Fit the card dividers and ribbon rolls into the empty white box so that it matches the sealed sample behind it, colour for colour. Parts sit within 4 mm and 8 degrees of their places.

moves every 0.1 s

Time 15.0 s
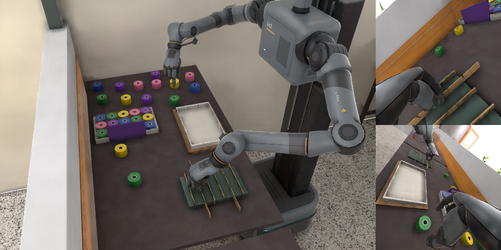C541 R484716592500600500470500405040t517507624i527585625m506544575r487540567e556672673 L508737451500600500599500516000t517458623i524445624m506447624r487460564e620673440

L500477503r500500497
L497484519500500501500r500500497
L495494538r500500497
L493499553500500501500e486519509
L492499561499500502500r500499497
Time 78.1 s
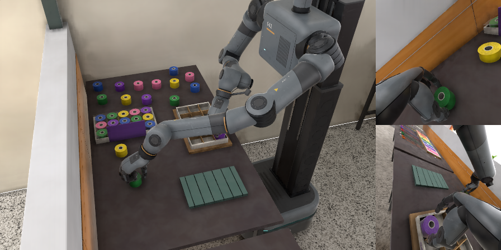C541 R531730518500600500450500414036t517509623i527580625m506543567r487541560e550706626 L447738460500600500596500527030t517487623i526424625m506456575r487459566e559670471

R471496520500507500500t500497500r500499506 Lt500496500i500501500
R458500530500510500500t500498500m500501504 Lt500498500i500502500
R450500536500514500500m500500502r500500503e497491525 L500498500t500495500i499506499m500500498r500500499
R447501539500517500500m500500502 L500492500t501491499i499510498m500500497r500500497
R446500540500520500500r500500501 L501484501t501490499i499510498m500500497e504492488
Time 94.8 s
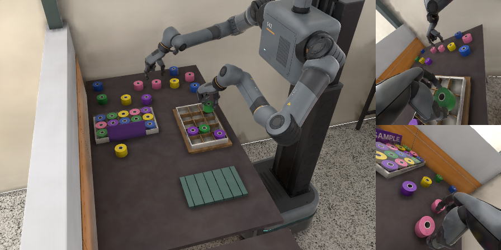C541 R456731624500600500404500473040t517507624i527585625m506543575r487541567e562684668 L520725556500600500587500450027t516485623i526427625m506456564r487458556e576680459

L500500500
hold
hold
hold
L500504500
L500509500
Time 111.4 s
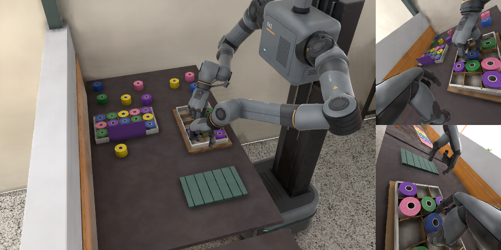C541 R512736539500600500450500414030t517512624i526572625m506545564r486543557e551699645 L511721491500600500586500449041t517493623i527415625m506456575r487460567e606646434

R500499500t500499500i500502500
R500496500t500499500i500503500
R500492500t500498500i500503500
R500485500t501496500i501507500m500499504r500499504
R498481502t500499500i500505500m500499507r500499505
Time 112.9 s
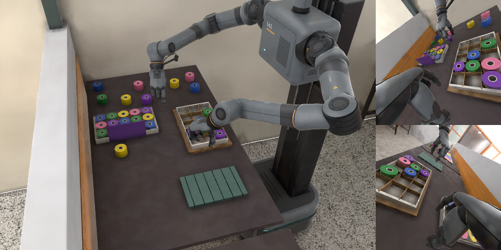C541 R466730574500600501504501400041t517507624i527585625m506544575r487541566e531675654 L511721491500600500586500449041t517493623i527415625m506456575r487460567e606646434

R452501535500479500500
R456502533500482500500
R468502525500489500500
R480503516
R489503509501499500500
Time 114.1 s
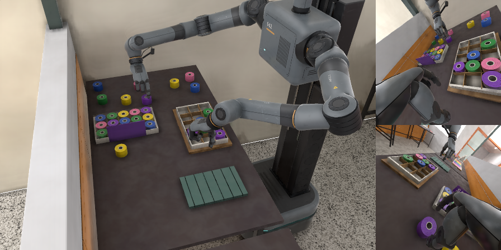C541 R447731588500600501526500403041t517507624i527585625m506544575r487541566e519671639 L511721491500600500586500449041t517493623i527415625m506456575r487460567e606646434

R500514503t500502500i500497500
R500517502t500504500i500495500
R499517500
R500512500t500503500i500495500
R500506499t500503500i500495500
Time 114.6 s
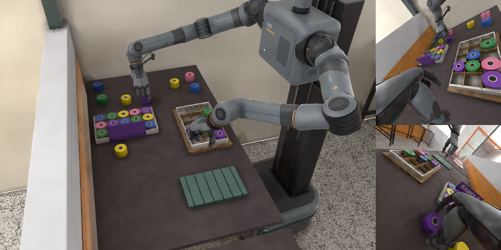C541 R447739589500600500526500403035t517510624i527580625m506544575r487541566e519673637 L511721491500600500586500449041t517493623i527415625m506456575r487460567e606646434

R500502500t500503500i500495500
Ri500495500
Rt500503500i500495500
Rt500504500i500495500
Rt499500500i500501500
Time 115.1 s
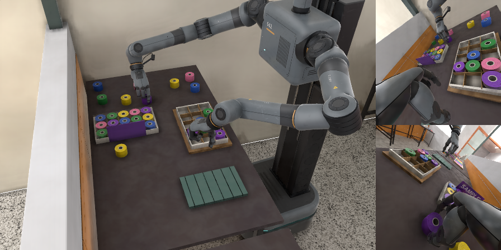C541 R446740589500600501526501403029t517513624i526574625m506544575r487541566e519673636 L511721491500600500586500449041t517493623i527415625m506456575r487460567e606646434

R500499500t500503500i500497499
R500492500t500508499i499493498m500500497r500500498
R502484499t501511499i499489498r500500497
R509475495500503500500m500500497
R518472490500507500500t502511499i499489498m500500497r500500497
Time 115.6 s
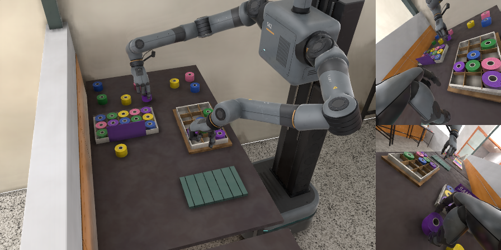C541 R448733588500600501524501403027t516515623i526573625m506544572r487541564e520672640 L511721491500600500586500449041t517493623i527415625m506456575r487460567e606646434

R533477482500514501500m500500497r500500497
R545484474500520501500m500500497
R553491468500522500500m500500497r500500497
R557495465499523500500
R561498463499523500500m500500497r500501497
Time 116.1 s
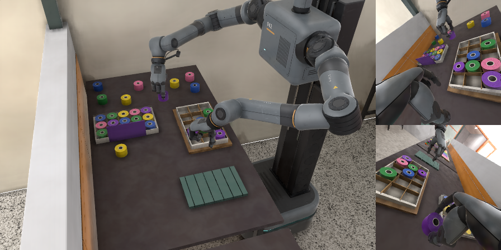C541 R472726574499600501489501401027t516515623i526572625m506544567r487541560e535673660 L511721491500600500586500449041t517493623i527415625m506456575r487460567e606646434

R561498463499523500500
R560499463499523500500m500500497r500501498
R559499464499522500500
R547499471499516500500
R530501481499509500500
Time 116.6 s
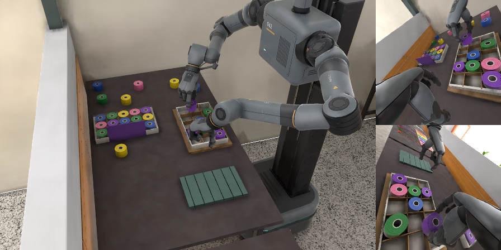C541 R503725555500600500453500412027t516515624i526572625m506544564r487542557e547684660 L511721491500600500586500449041t517493623i527415625m506456575r487460567e606646434

R517503490
R509503495
R504501498
hold
hold
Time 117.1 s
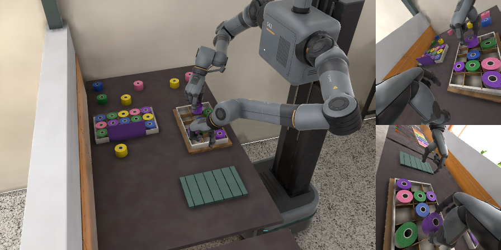C541 R509725552500600500450500413027t516515624i526572625m506544564r487542557e548688658 L511721491500600500586500449041t517493623i527415625m506456575r487460567e606646434

hold
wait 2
R500505500
R501510500
R501513500
R500513500
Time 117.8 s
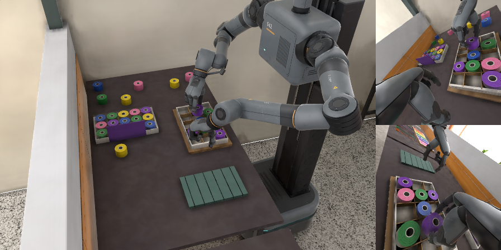C541 R509729552500600500451500413027t516515624i526572625m506544564r487542557e549688658 L511721491500600500586500449041t517493623i527415625m506456575r487460567e606646434

R500513500
R500513500
R500512500
R500509500
R500505500t503511499m500501499r500501499
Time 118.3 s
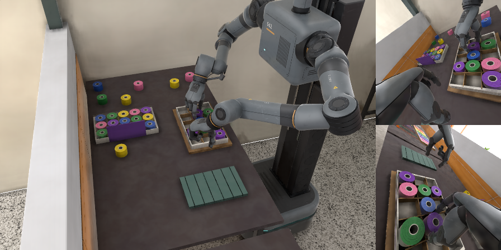C541 R509735552500600500451500413027t516515624i526572625m506544564r487542557e551690657 L511721491500600500586500449041t517493623i527415625m506456575r487460567e606646434

hold
hold
hold
hold
R500500500501501500500t501506499i500495499
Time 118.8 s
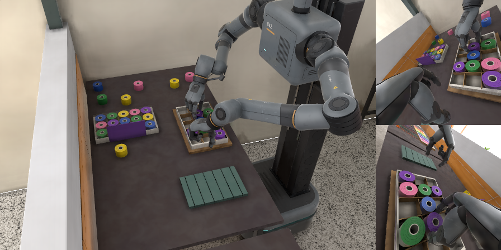C541 R509736552500600500450500413028t517514624i526572625m506545563r486543556e551690657 L511721491500600500586500449041t517493623i527415625m506456575r487460567e606646434

Rt499500500i500499500
Rt500499500i500501500
Rt500498500i500502500
R500496500i500503500
R500492500t500498500i500503500
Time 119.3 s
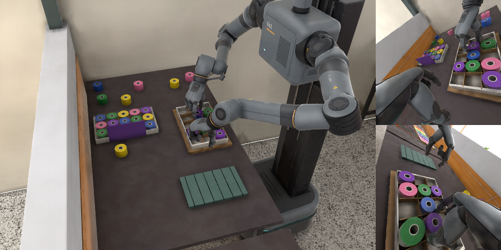C541 R509735552500600500450500413032t517512623i526575625m506545563r486543556e551690657 L511721491500600500586500449041t517493623i527415625m506456575r487460567e606646434

R500485500t500497500i501506500m500499504r500499504
R497482501500501500500t500499500m500498507r500499505
R483487508499506500500t500496500i501508500m500499508r500499505
R465496516500513500500t500497500m500500507r500499505
R449500523500521500500m500501505r500499505
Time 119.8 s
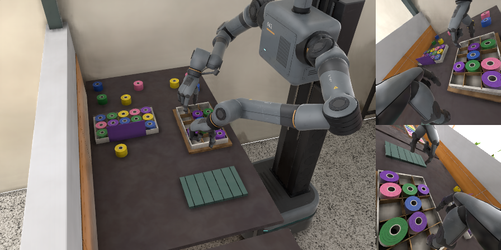C541 R498729556500600500438500421040t517508624i527584625m506544572r487541563e549688658 L511721491500600500586500449041t517493623i527415625m506456575r487460567e606646434

R439500527500529500500r500499504
R435501529500535500500m500500502r500499503
R435500529500538501500
R435500528500540501500
R435500528500542501500
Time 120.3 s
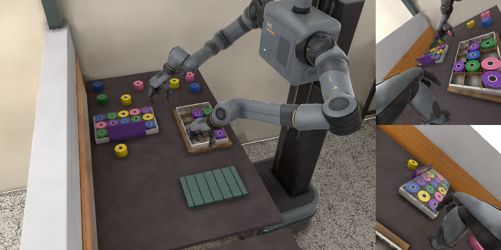C541 R463730572501600500402501478041t517507623i527585625m506544575r487540567e545693649 L511721491500600500586500449041t517493623i527415625m506456575r487460567e606646434

R435501529500541501500
R436501528501539501500
R437501527501538501500
R440501526501535502500
R455502519501523501500
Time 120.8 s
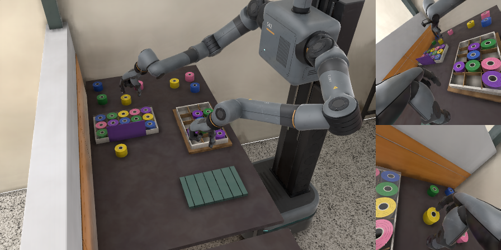C541 R429730587501600500411501545041t517507624i527585625m506544575r487540567e528691627 L511721491500600500586500449041t517493623i527415625m506456575r487460567e606646434

R471502512501510501500
R483502507
R492501504500501502500
hold
R499500500
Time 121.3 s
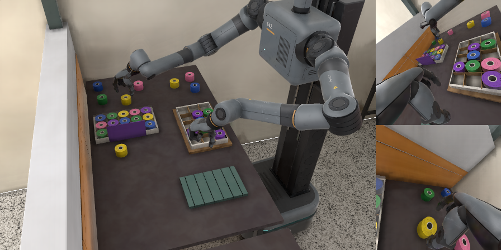C541 R422731590500600500413500550041t517507624i527585625m506544575r487540567e523687622 L511721491500600500586500449041t517493623i527415625m506456575r487460567e606646434

R500500500501500500500
R500500500
hold
hold
R501505500
R503511499t500502500i500497500e502501502
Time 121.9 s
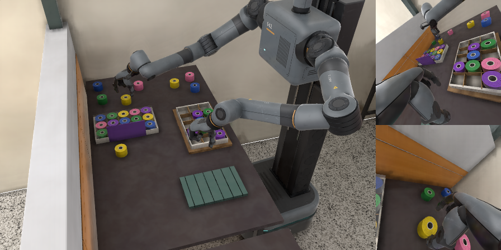C541 R422733590500600500413500550041t517507624i527585625m506544575r487540567e523687621 L511721491500600500586500449041t517493623i527415625m506456575r487460567e606646434

R502517500t500504500i499494500
R500517501
R500513500t500503500i500495500
R501506499t500503500i500495500
R501502499t500503500i500495500
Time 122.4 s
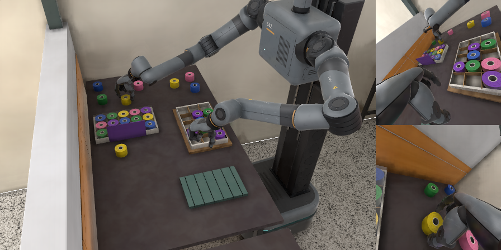C541 R423739589500600500413500550033t517511624i526577625m506544575r487540567e524688621 L511721491500600500586500449041t517493623i527415625m506456575r487460567e606646434

Rt500503500i500496500
Rt500504500i500496500
Rt500504500i500496500
Rt500502500i500499500
R500499501t500506499i499495499m500500498r500500498
R500493501t500510499i499491498m500500497r500500497
R502484500500499500500t501510499
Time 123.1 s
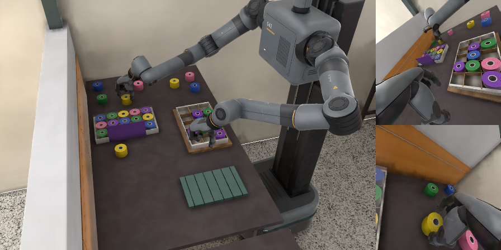C541 R423738590500600500413500550027t516515623i526573625m506544573r487540565e524688621 L511721491500600500586500449041t517493623i527415625m506456575r487460567e606646434

R509476495500495500500t501511499i499489498m500500497r500500497
R519473490500489500500t502511499m500500497r500500497
R534476481500476500500m500500497
R549483472500464500500m500500497r500500497e525509539
R558491468500460499500e527506540
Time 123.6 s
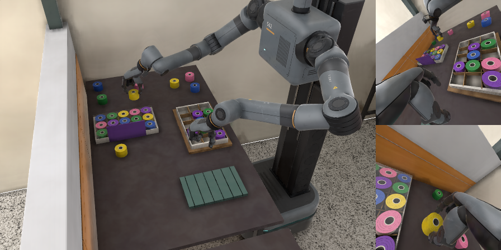C541 R437726581499600500402499518027t516515623i526573625m506544569r487540561e532691634 L511721491500600500586500449041t517493623i527415625m506456575r487460567e606646434

R560496466500460499500m500500497r500500497e525503534
R559498466500460499500e521500529
R559498465500459499500m500500497r500501498e516496526
R559498466500460499500e511493521
R559499466500462499500e507492516
